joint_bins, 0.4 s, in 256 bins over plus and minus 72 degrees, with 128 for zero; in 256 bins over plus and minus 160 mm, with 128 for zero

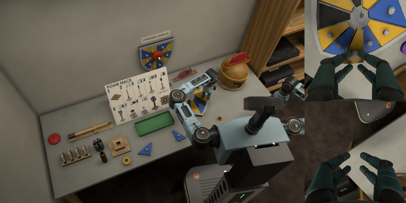R joints 115 97 -112 132 90 -94 -35, 333 -362 134, 0 0 -100, 34 94 0, 22, tips 19 -19 131, 19 19 131, -19 19 131, -19 -19 131. L joints 86 21 -92 83 -93 86 37, 501 48 83, -1 0 -100, 90 -43 -1, 12, tips 19 14 131, 19 -14 131, -19 -13 131, -19 13 131. Torso joints 618. Base. Camera -445 557 1515, 55 -8 -83, -15 -99 0

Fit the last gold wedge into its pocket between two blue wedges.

128 128 128 128 128 128 128 50 128 128 128 128 128 128 128 128 128 128 128 128 124 128 124 127 125 123 128 20 128 128 128 128 128 128 128 128 128 128 128 128 128 128 128 128
